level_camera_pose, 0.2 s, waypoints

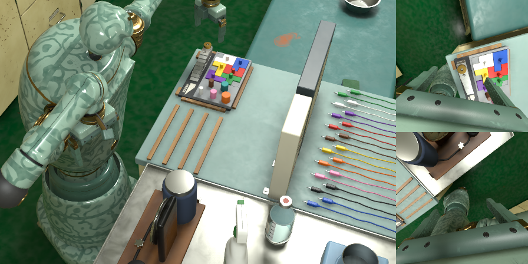R -232 1093 893, 0 100 0, -68 0 -74, 110. L 68 1234 1549, 0 100 0, 67 0 -75, 110. Base. Camera 1359, 2 75 66, 100 -2 0
R442773473500600500432500426110 L517808637500600500567500425110 B500500500

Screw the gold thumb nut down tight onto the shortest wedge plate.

L517806639500600500566500425110
